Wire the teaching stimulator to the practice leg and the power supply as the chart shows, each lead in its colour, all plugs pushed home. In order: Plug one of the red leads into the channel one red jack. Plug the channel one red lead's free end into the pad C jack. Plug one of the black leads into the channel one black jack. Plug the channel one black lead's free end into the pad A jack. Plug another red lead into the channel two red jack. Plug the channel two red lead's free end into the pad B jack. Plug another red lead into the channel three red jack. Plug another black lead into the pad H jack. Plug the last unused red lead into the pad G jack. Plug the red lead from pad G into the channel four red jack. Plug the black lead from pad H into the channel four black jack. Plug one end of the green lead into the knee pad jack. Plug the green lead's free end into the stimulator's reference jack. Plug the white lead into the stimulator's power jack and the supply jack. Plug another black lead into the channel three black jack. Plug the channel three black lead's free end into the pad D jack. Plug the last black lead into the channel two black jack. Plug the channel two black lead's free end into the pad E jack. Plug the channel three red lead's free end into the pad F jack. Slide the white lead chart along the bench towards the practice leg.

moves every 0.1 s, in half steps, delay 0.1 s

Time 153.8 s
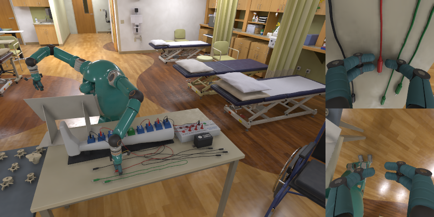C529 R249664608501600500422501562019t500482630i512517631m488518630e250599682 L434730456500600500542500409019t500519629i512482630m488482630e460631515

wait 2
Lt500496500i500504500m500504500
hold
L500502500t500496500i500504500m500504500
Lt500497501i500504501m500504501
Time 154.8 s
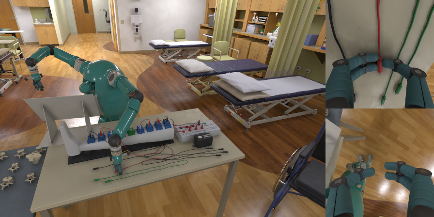C529 R248664608501600500422501562019t500482630i512517631m488518630e250599682 L434730456500600500542500409006t500513630i512490630m488489631e460631515

Lt500494496i500504497m500505497
L500500500t500486491i500509494m500511494
L500500500t500482488i500513492m500514492
L500500500i500514492m500514492
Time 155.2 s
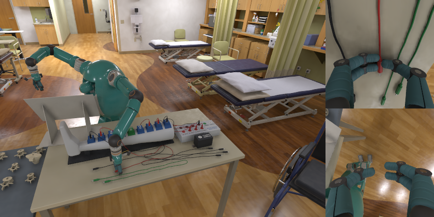C529 R248664608501600500422501562019t500482630i512517631m488518630e250599682 L434730456500600500542500409003t500511628i512491629m488490630e460631515

Lt500484489
L500502500m500515492
hold
hold
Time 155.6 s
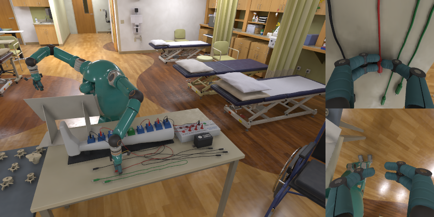C529 R248664608501600500422501562019t500482630i512517631m488518630e250599682 L434730456500600500542500409002t500511628i512492629m488491630e460631515

hold
hold
L514482502498498499500
L534462506496496500500
L560446509489492504500
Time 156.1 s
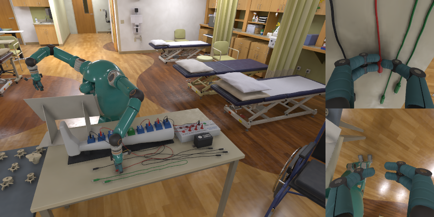C529 R248665608501600500422501562019t500482630i512517631m488518630e250599682 L436727456501600499543498410002t500511628i512492630m488491630e460630515

L579438513482486505500
L591432516474480508500
L593432523467476510500
L592434534466478507500
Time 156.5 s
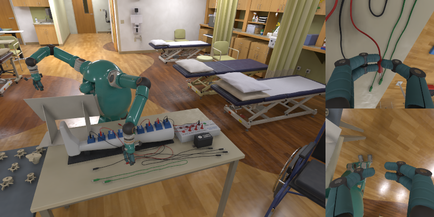C529 R249664608501600500422501562019t500482630i512517631m488518630e250599682 L454714459497598483554487417002t500511629i512492630m488491630e471614525

L593438547470480500500
L593444558475484491500
L593450567483490484500
L593458571490496478500e481434544
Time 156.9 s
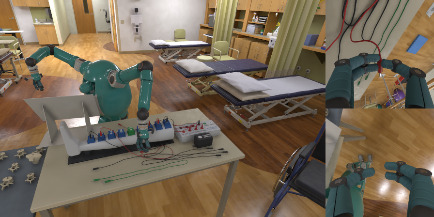C529 R249664608501600500422501562019t500482630i512517631m488518630e250599682 L477699472505592461564467431002t500511629i512492630m488491630e472588543

L590464570495500476500e472444529
L579472559500504476500
L567480547503508477500
L562482542505508478500
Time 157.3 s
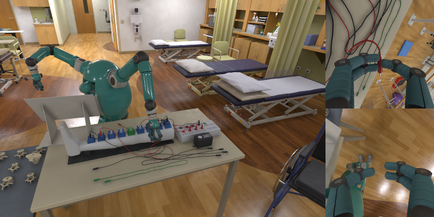C529 R249664608501600500422501562019t500482630i512517631m488518630e250599682 L494693484519589459557456430002t500511629i512492630m488491630e467579546

L574482550506512472500
L589480556507516464500
L603478558509520460500
L603478554511522461500
